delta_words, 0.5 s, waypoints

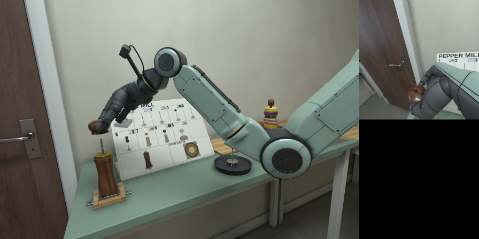R -230 91 486, -62 71 -33, -47 0 89, 30, tips 20 22 148, 19 90 150, 8 54 76, -13 52 68. Base. Camera 325, -1 19 98, 100 6 0

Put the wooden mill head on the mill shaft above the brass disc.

R down 11 away 1 tipaway 0 close 15t501515497i502484497m500499501r500500500
